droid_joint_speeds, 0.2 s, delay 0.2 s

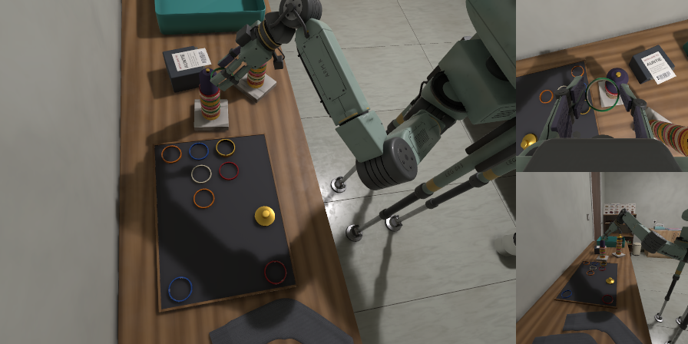R joints -38 109 66 101 100 87 129, 804 -159 250, 64 -12 -76, -26 -96 -6, 59. Torso joints 560. Base. Camera 881 383 841, -17 -39 -91, -98 20 9

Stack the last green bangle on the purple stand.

[0.18, -0.02, 0.11, -0.20, 0.06, -0.09, 0.07, 0.53, 0.000, 0.000, 0.000, 0.00]
